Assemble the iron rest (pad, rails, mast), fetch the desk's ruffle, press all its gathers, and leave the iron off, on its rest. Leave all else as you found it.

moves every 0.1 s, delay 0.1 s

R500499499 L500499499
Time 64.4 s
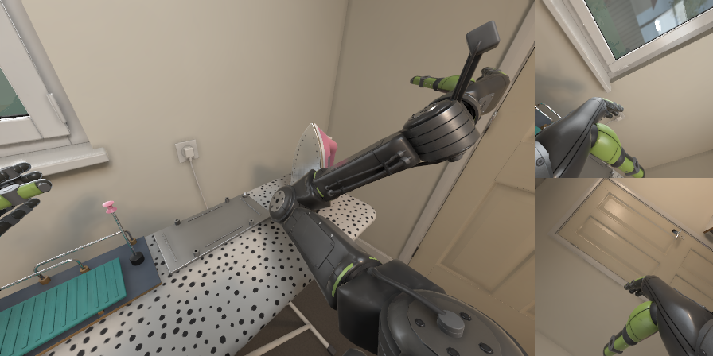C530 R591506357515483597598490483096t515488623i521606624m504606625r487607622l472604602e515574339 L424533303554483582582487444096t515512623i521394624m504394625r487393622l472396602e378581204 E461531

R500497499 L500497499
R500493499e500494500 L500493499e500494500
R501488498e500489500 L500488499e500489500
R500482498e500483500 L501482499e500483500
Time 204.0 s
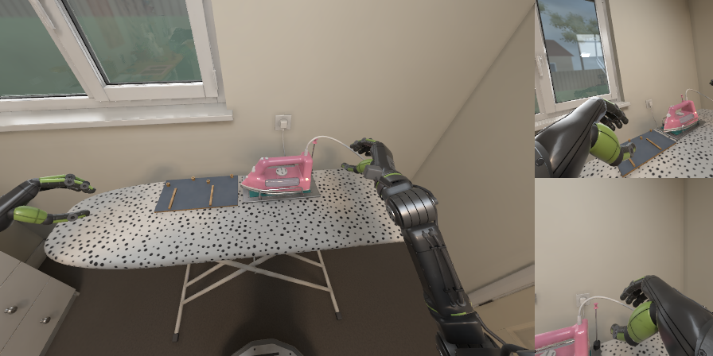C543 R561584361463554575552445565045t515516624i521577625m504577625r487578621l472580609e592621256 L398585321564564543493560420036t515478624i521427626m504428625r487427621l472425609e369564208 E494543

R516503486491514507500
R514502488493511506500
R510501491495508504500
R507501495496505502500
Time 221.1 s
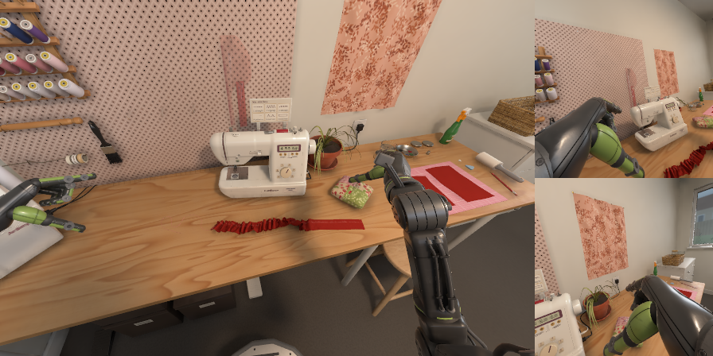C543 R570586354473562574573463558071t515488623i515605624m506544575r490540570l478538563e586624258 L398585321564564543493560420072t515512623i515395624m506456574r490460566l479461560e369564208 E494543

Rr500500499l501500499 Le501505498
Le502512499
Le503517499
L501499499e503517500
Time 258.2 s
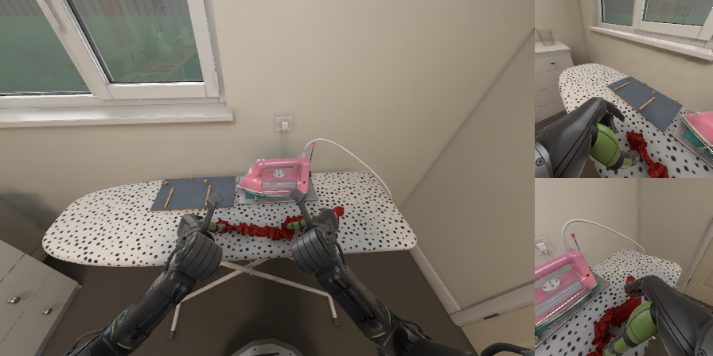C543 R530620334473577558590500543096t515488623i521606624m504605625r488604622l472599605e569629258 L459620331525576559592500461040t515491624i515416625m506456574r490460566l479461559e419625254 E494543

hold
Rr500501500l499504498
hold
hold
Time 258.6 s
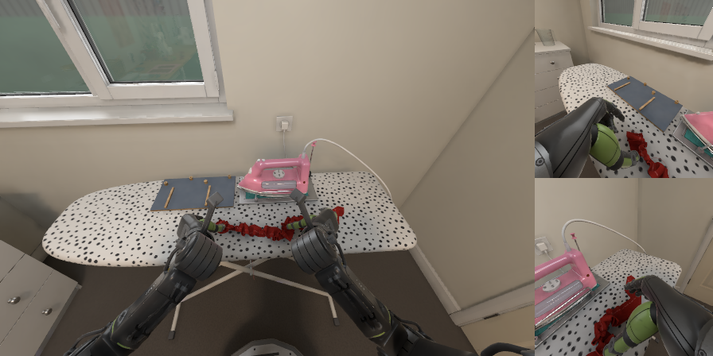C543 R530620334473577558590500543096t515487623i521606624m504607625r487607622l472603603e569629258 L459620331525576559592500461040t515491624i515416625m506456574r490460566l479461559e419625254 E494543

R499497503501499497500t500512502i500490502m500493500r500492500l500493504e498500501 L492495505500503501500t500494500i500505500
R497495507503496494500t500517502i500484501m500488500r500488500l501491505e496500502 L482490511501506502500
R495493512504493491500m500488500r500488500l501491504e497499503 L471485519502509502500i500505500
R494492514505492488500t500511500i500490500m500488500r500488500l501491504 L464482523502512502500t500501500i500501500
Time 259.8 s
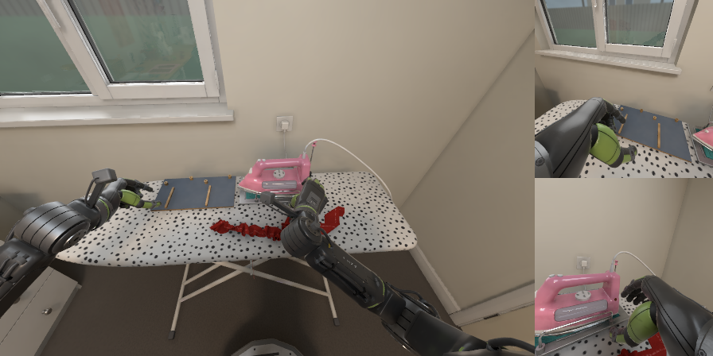C543 R524611353489574566559451564054t515513625i521583625m504582625r488583622l472585609e576623272 L418598336545576547559513421029t515483624i515423625m506456575r490460566l479461559e374590231 E494543

R496492515505491488500t500498500i500499500m500501500 L471481482505514503500e490474459
R495491517506490487500 L469483484507514503500e500492462
R495491517506490486500i500502500 L467486486510513503500
R494490517506490486500e512486515 L466488488511513504500
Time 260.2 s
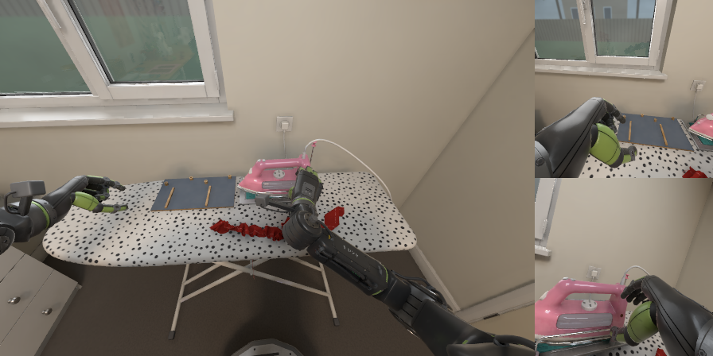C543 R522608359493571570541438567054t515512625i521581625m504582625r488583622l472585609e579619276 L407592330550574544544522413029t515484624i515423625m506456575r490460566l479461559e371583219 E494543

R495490517506490487500 L466490488512514505500
R495490517506490487500 L468491490513513504500
R495491517506490487500 L468492490514513504500
R495491516506490487500 L468491490514514504500
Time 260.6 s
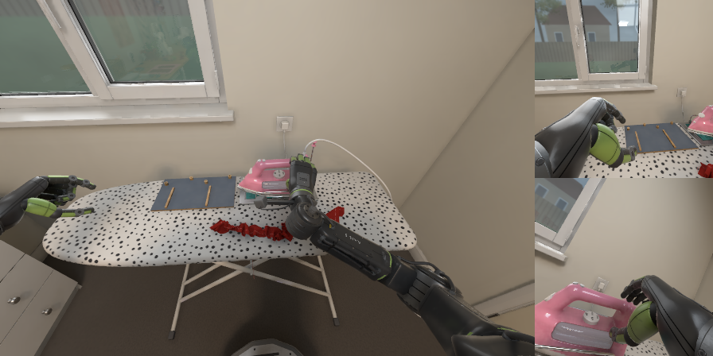C543 R520603369497565576514425565056t515511625i521582626m504582625r488583622l472585609e585612283 L390588326556568547522543412029t515484624i515423625m506456575r490460566l479461559e376590211 E494543

R496492513505492489500 L470491491513514504500
R498494509503494493500 L471492491512513504500
R499496505502496496500 L476494492510511504500
L483495494508508503500
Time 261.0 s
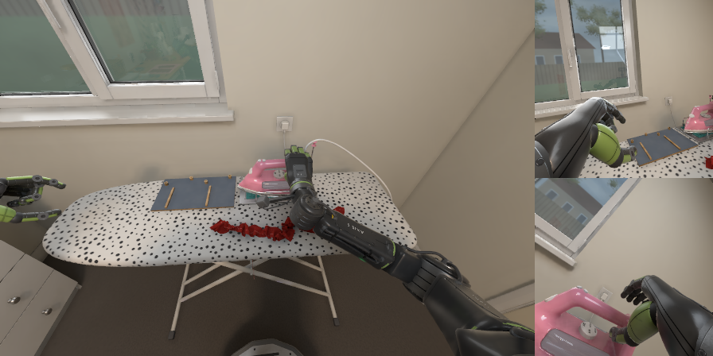C543 R518601373497562578499421562056t515511625i521582626m504582625r488583622l472585609e587609285 L378585323561563548506557418029t515484624i515423625m506456575r490460566l479461559e378596216 E494543

L491496496505504502500
hold
L501498499
hold
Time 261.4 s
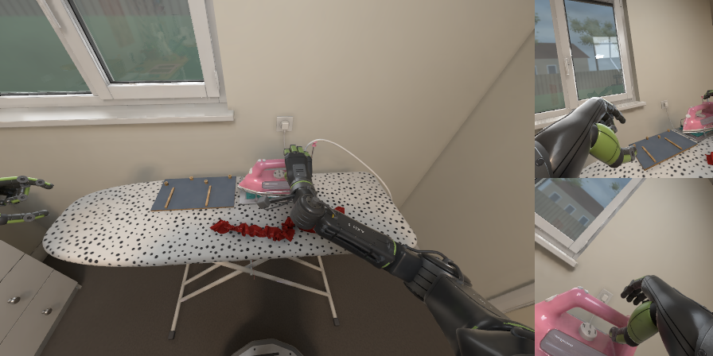C543 R518601373497561579498421561056t515511625i521582626m504582625r488583622l472585609e587608286 L374584322562562548500562421029t515484624i515423625m506456575r490460566l479461559e378597220 E494543

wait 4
R502499499 L502498499
hold
hold
L502499498
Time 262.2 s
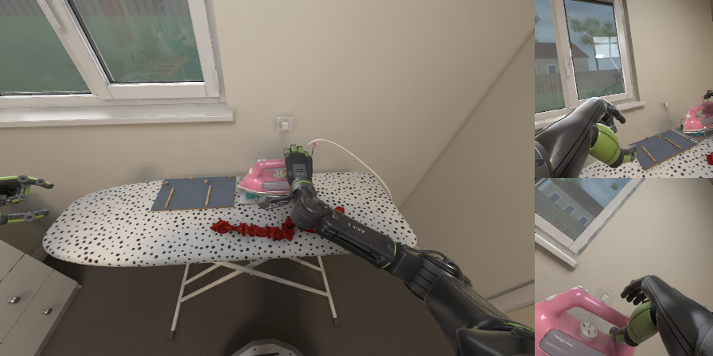C543 R518601373497561579498421561056t515511625i521582626m504582625r488583622l472585609e587608285 L374584322562562548500562421029t515484624i515423625m506456575r490460566l479461559e378597220 E494543

R501503505
R500508511
R500510515e495499505
R500511516e495499505 L501498500
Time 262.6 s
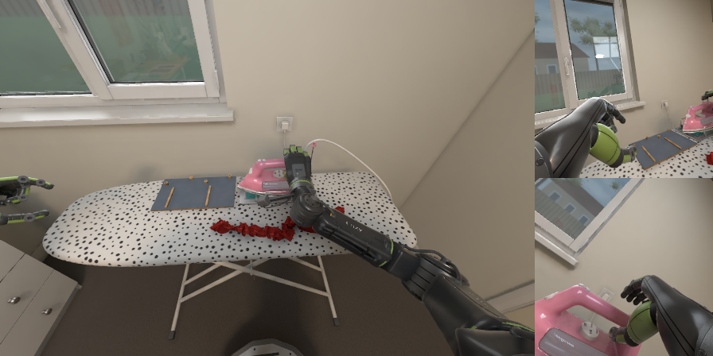C543 R518604377497562579498421562056t515511625i521582626m504582625r488583622l472585609e587609286 L375584322562562548500562421029t515484624i515423625m506456575r490460566l479461559e378597220 E494543

R500512516e494500504
R500512514t500504500i500495500m500495500r500495500l500495500
R500511513
R500509513
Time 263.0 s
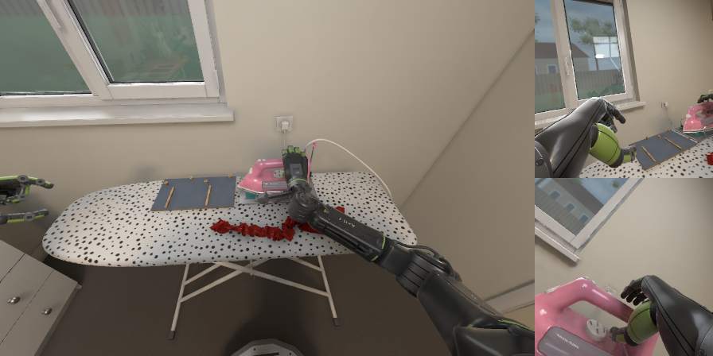C543 R518609384497562579498421562052t515513625i521580626m504580625r488581622l472582609e584608288 L375584322562562548500562421029t515484624i515423625m506456575r490460566l479461559e378597220 E494543

R501508512t500503500m500499500
R501506509t500508499i500496500m500498500
R501503504t500502500i500498500m500499500
Rt500499500i500501500
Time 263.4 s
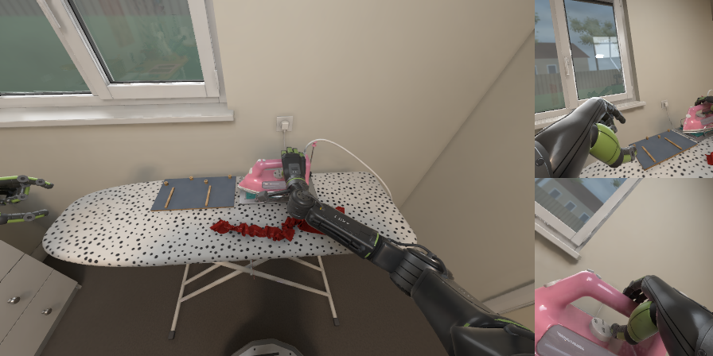C543 R518613389497562579498421562042t515519624i521576626m504577625r488578622l472580609e581609289 L375584322562562548500562421029t515484624i515423625m506456575r490460566l479461559e378597220 E494543

Ri500502500m500501500
R501499499
Rt500505500i500495500m500495500r500495500l501495500
hold
Ri500494500m500495500r500495500l500495500
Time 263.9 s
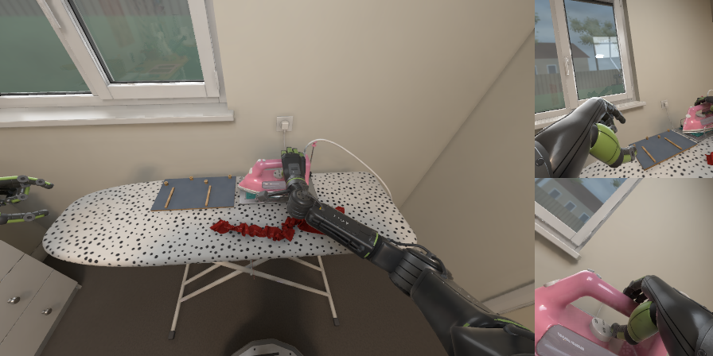C543 R518613389497561579498421561043t515518625i521576626m504577625r488577622l472579609e581609289 L375584322562562548500562421029t515484624i515423625m506456575r490460566l479461559e378597220 E494543

Rt500505500i500494500m500495500r500495500l500495500
Rt500505500i500494500m500495500r500495500l500495500
Ri500494500m500495500r500495500l500495500
Rt500505500i500494500m500495500r500495500l500495500
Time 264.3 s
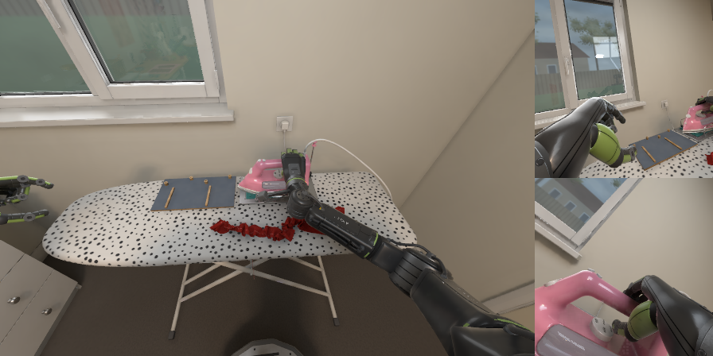C543 R518613389497562579498421561029t515525625i521568626m504569625r488571622l472572609e581609289 L375584322562562548500562421029t515484624i515423625m506456575r490460566l479461559e378597220 E494543

Rt500505500i500494500m500495500r500495500l500501500
Rt500505500i500494500m500495500r500495500l500501500
Rt500505500i500494500m500495500r500495500
Rt500505500i500499500m500495500r500495500
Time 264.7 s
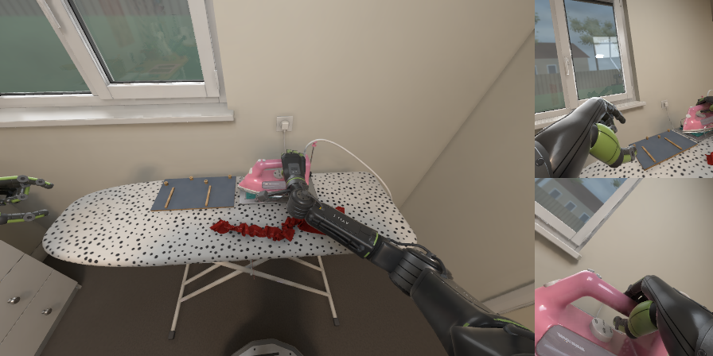C543 R518613389497562579498421561017t515530625i521562626m504563626r488564622l472571609e581609289 L375584322562562548500562421029t515484624i515423625m506456575r490460566l479461559e378597220 E494543

Rt500505500i500499499m500495500r500495500
Rt499506500m500494500r500495500
Rt499505500m500494500r500494500
Rt500505500m500494500r500500499
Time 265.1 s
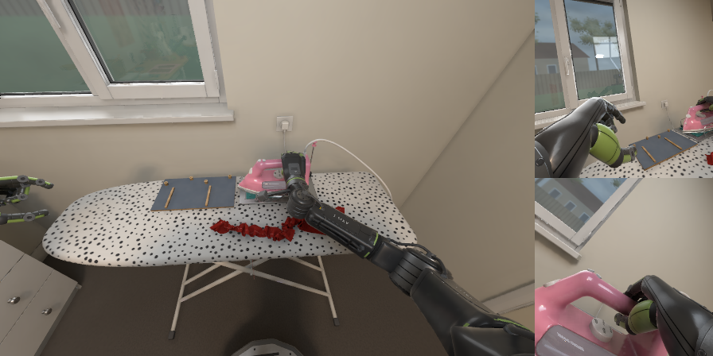C543 R518613389497562579498421562007t515537625i521562626m504556626r487559622l472571609e581609289 L375584322562562548500562421029t515484624i515423625m506456575r490460566l479461559e378597220 E494543

Rt501506498i500496499m500499499r500497499
Rt502518493i499490497m500497497r501496498l500499500
Rt504528486i499484494m500494495
Rt504529486i499483494m500492496r501494498l500498500
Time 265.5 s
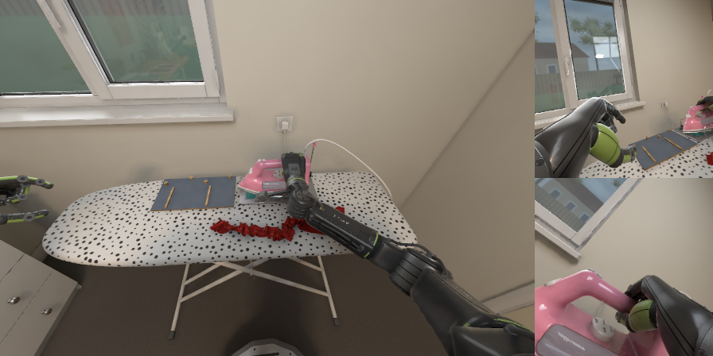C543 R518613389497562579498421562001t515541624i521561625m504554625r488558622l472571609e581609289 L375584322562562548500561421029t515484624i515423625m506456575r490460566l479461559e378597220 E494543

Rt503526487l501497500
Rt503524489m501494498
Rm501495498r500495498
hold
R501496498500500500500
R501490499500500498500
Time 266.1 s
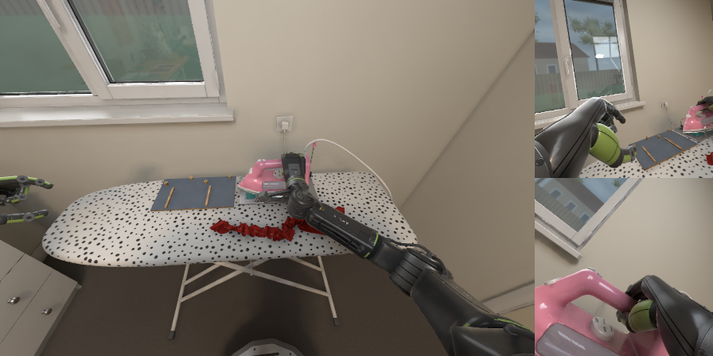C543 R518613389497562578497421562000t516543623i521559624m505552624r487557621l473570609e581609289 L375584322562562548500561421029t515484624i515423625m506456575r490460566l479461559e378597220 E494543

R500482500501500496500
R500469500
R501459496t502526487i499487495m500497499l500499500e504486512
R501461481501500500500e509489506
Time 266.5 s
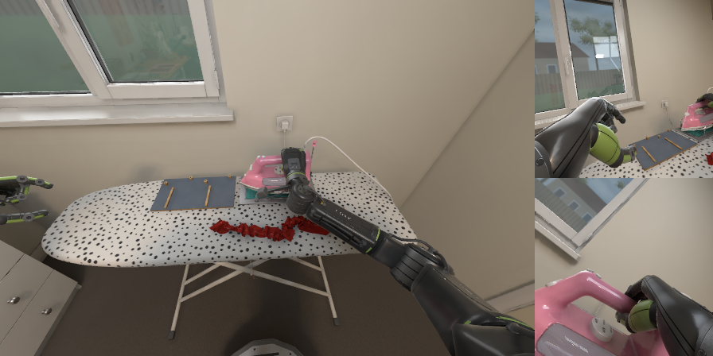C543 R518607389500562579494421561000t516541623i521558624m505551623r488555620l473569609e581607290 L375584321562562548500561421029t515484624i515423625m506456575r490460566l479461559e378597219 E494543

R500472465e511497497
R495485458499501500500m500498499r500499500l500498500e504505492
R488492456500502500500e495510492
R476497460500503500500e480514496
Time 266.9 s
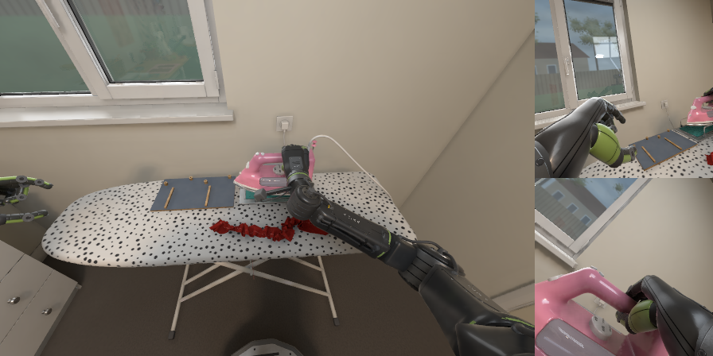C543 R516598375500561579495421561000t516541623i520557624m504551624r488555621l472567609e585606289 L374584321562562548500562421029t515484624i515423625m506456575r490460566l479461559e378597220 E494543

R466500465500503500500t501526488i500488496r501498499l500498500e467516500
R459500467500503500500e459516501
R458500466499504499500e454515500
R459501465499504499500e453513498
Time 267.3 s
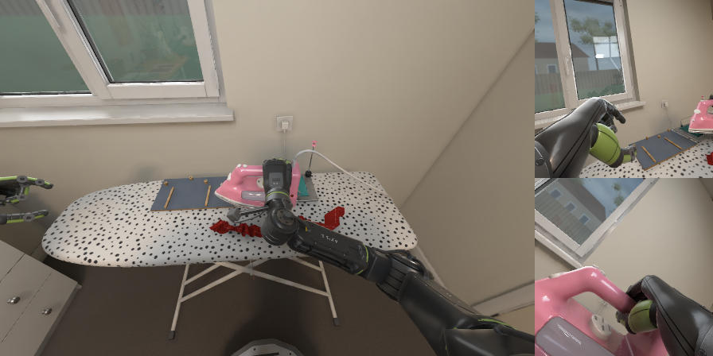C543 R501600361504561579497421561000t516541623i520558624m504551624r488555621l472566610e574612288 L374584321562562548500561421029t515484624i515423625m506456575r490460566l479461559e378597219 E494543

R460500466500505500500l501497499e453510496
R461500467500504500500e453508494
R464500470500504500500e457505493
R472500476
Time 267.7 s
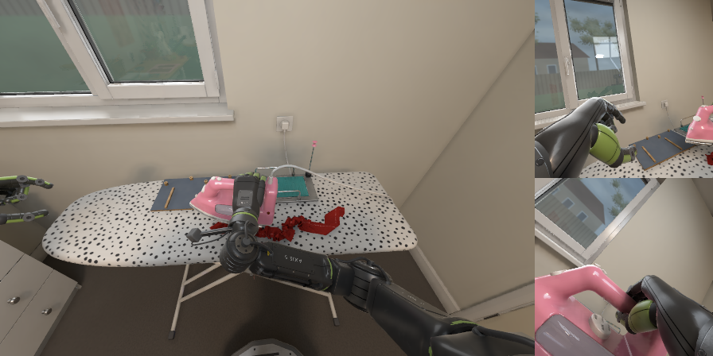C543 R483602347509561579501421561000t516541623i520557624m504551624r488555621l472565609e551618285 L375584322562562548500561421029t515484624i515423625m506456575r490460566l479461559e378597220 E494543

R481498483500502500500t500526488l501499500
R491497491
hold
hold
